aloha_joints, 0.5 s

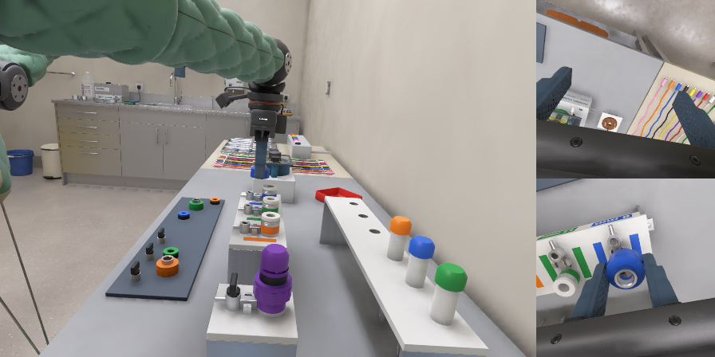R joints 104 40 -99 101 -80 88 -111, 782 -138 178, -1 0 -100, 13 99 0, 37. L joints -8 119 27 121 -57 89 -140, 557 416 368, 0 0 -100, 0 100 0, 110. Torso joints 573. Base. Camera 701 -783 335, 15 95 -26, 99 -13 7
[-0.145, 2.069, 0.474, 2.112, -1.002, 1.553, -2.447, 1.00, 1.810, 0.690, -1.721, 1.769, -1.388, 1.536, -1.944, 0.34, 0.573, 0.000, 0.000, 0.000]

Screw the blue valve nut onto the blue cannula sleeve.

[-0.143, 2.067, 0.474, 2.113, -1.002, 1.554, -2.447, 1.00, 1.791, 0.690, -1.724, 1.724, -1.409, 1.532, -1.989, 0.25, 0.573, 0.000, 0.000, 0.000]
